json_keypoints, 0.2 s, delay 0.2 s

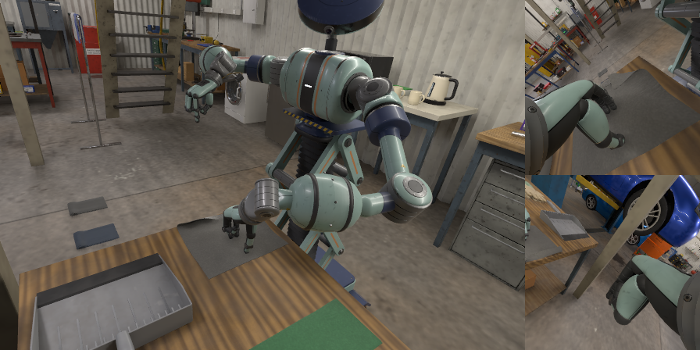R 449 -174 1056, 17 5 -98, 95 25 17, 0, tips 21 44 80, 18 48 125, 6 44 74, -10 40 66. L 518 250 865, 2 -1 -100, 0 100 -1, 50, tips 15 -14 124, 24 -79 126, 6 -79 125, -10 -40 66. Camera 849 758 1379, -53 -71 -46, -82 56 9
{"right": {"points": [428.7, -178.9, 1174.6, 439.2, -176.1, 1054.7, 458.2, -171.0, 1058.2], "thumb": [20.8, 44.0, 80.2], "index": [17.5, 48.0, 124.6], "middle": [6.1, 43.7, 74.3], "ring": [-9.8, 40.0, 65.9]}, "left": {"points": [515.8, 251.0, 985.3, 517.6, 285.1, 865.1, 517.6, 215.3, 865.6], "thumb": [14.9, -14.3, 124.2], "index": [23.8, -79.1, 125.7], "middle": [6.3, -79.1, 124.8], "ring": [-10.0, -40.4, 66.0]}}

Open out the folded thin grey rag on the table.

{"right": {"points": [429.5, -178.6, 1174.4, 439.9, -175.8, 1054.4, 459.0, -170.7, 1057.9], "thumb": [21.3, 44.5, 79.8], "index": [17.5, 47.8, 124.8], "middle": [6.5, 43.8, 74.8], "ring": [-9.8, 40.0, 65.8]}, "left": {"points": [516.1, 219.1, 982.3, 517.6, 253.1, 862.0, 517.5, 182.9, 862.6], "thumb": [15.1, -14.8, 124.3], "index": [23.8, -80.0, 124.7], "middle": [6.4, -79.2, 124.8], "ring": [-9.9, -40.3, 65.7]}}
